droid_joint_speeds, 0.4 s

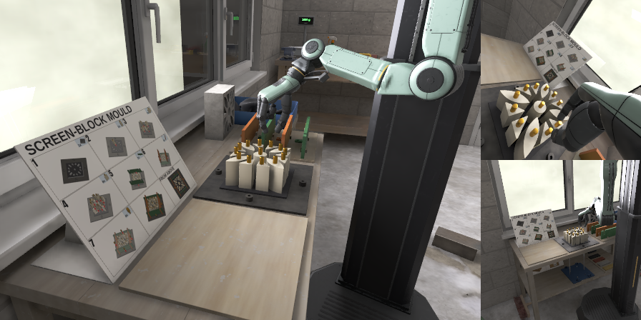R joints 102 -10 112 33 -80 -58, 128 -379 158, 3 -3 -100, 73 -69 4, 10, tips 20 36 148, 21 77 150, 8 54 86, -13 48 78. Torso joints 803. Base. Camera 1012 54 466, -78 -48 -40, -53 84 2

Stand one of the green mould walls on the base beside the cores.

[0.00, 0.00, 0.01, 0.00, -0.01, 0.00, 0.91, 0.000, 0.000, 0.000, 0.000, 0.000, 0.000, 0.000, 0.001, 0.005, 0.000, 0.000, 0.003, 0.017, 0.000, 0.000, 0.000]
